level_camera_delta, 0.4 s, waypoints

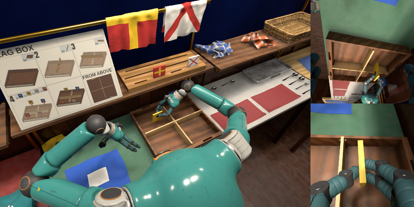R 42 882 781, -65 73 -24, -47 -13 87, 2, tips 0 -10 145, 12 9 146, -12 8 146. L -121 771 534, 36 86 36, -65 -5 76, 126, tips 0 75 145, 12 -74 147, -12 -74 147. Base. Camera 1795, 1 71 70, 100 -2 0

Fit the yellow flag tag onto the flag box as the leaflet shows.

R448509595491500494498t500524486i500480490m500479489 L500500500i500500500m500500500
